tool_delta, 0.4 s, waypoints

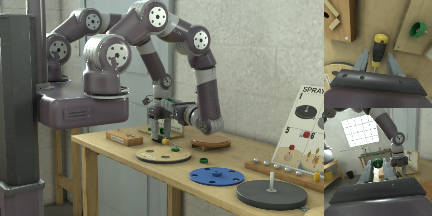R 26 246 1559, -59 -17 79, 80 1 60, 29. L -1 415 1776, -1 100 -1, 80 1 60, 50. Base. Camera 447, 0 17 99, 100 -1 0

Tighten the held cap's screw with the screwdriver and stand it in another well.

R500500500500500500490 L500500517500500500500
